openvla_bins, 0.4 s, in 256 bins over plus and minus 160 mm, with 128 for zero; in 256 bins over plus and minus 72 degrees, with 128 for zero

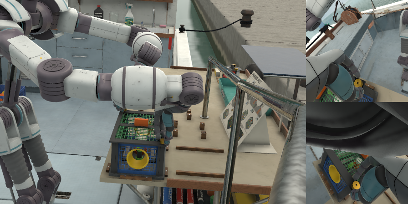R 38 128 1472, -7 94 33, -42 -33 84, 29, tips 21 34 154, 30 82 154, 6 83 154. L -126 16 1762, -6 94 33, 69 -20 69, 28, tips 22 -34 153, 30 -83 155, 6 -82 154. Base. Camera 1659, 6 -94 -33

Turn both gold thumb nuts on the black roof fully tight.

129 129 129 128 128 128 61 128 128 128 128 128 128 128 128 128 128 128 128 128 128 128 61 128 128 128 128 128 128 128 128 128 128 128 128
